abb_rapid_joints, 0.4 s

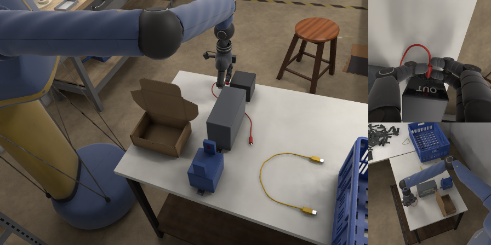R joints 89 19 -108 81 -72 4 87, 837 -44 42, -3 1 -100, 42 91 -1, 4, tips 0 -14 158, 15 11 161, -15 13 160. Torso joints 704. Base. Camera 661 -994 894, -2 66 -75, 99 -11 -12
MoveAbsJ [89.1,18.5,-108.5,80.6,-71.8,3.6,87.3], vmax, fine, tool0;
g_MoveTo 3.7;
Set_thumb [0.0,-14.5,157.9];
Set_index [15.2,10.7,160.5];
Set_middle [-15.2,12.8,160.4];
Set_torso [704.3];
Set_base [0.0,0.0,0.0];

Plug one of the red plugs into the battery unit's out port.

MoveAbsJ [89.0,18.9,-108.4,80.8,-71.4,3.3,87.4], vmax, fine, tool0;
g_MoveTo 0.0;
Set_thumb [0.0,-8.5,154.9];
Set_index [15.2,3.7,157.5];
Set_middle [-15.2,5.2,156.9];
Set_base [0.0,0.1,0.0];
